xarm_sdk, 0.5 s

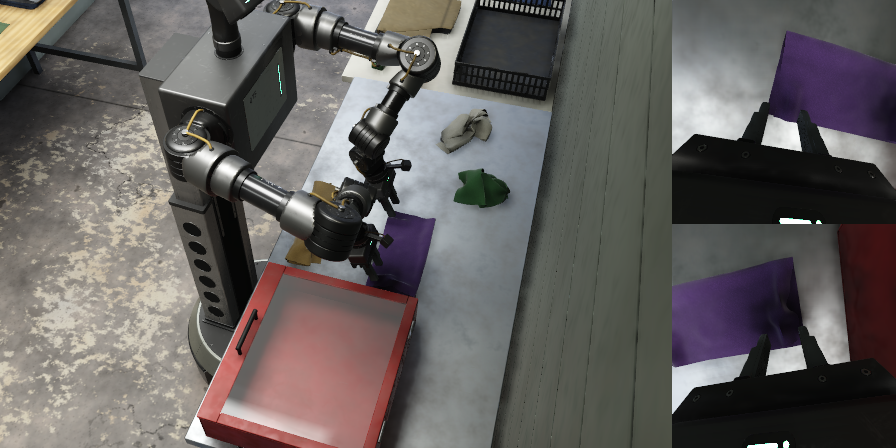R 470 -132 49, 35 4 -94, 10 -100 0, 40. L 444 90 50, 38 3 -93, 9 -100 0, 40. Base. Camera 798 -1168 1545, -25 59 -77, 93 36 -3
right.set_servo_cartesian([469.6, -132.3, 49.2, -179.8, -20.6, 5.5])
right.set_gripper_position(312)
left.set_servo_cartesian([444.4, 90.2, 50.5, 179.8, -22.2, 5.3])
left.set_gripper_position(308)
base.move(0.0, 0.0, 0.0)

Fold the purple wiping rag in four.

right.set_servo_cartesian([489.4, -88.5, 58.0, -180.2, -10.8, 4.7])
left.set_servo_cartesian([467.7, 141.1, 86.3, 179.9, -21.4, 4.4])
base.move(0.1, 0.0, 0.0)
